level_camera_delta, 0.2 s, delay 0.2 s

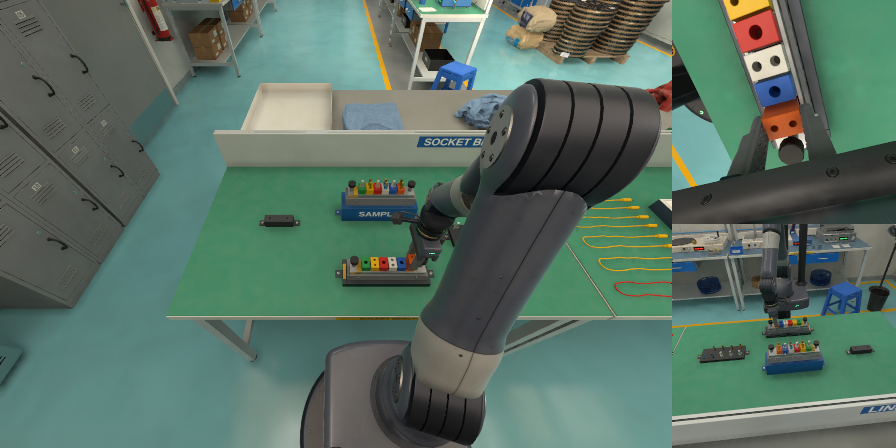R 217 628 368, -11 99 -8, 0 8 100, 33. Base. Head 0 52. Camera 713, 0 78 62, 100 0 0

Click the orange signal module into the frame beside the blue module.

R499502501505500492467 B500500500
